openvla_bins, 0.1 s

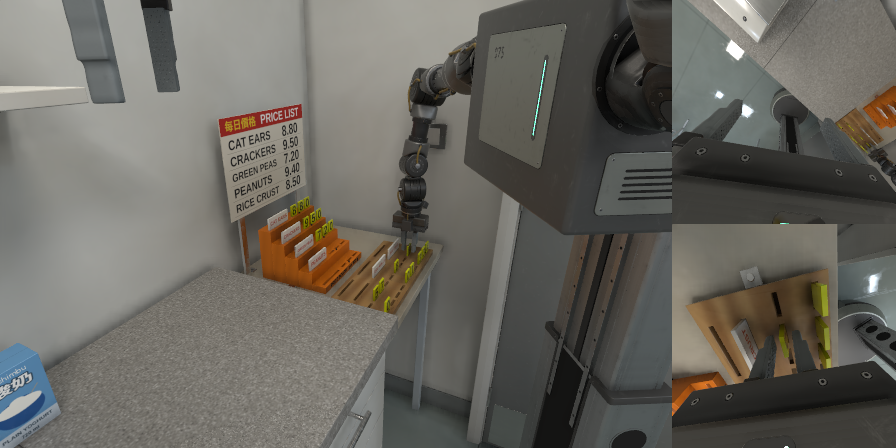R 249 80 1337, 1 92 38, 89 17 -43, 24. L -168 -123 338, 2 92 38, -3 -38 92, 110. Base. Camera 1435, -2 -92 -38

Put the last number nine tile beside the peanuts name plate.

128 128 128 128 128 128 0 128 128 128 128 128 128 255 128 128 128
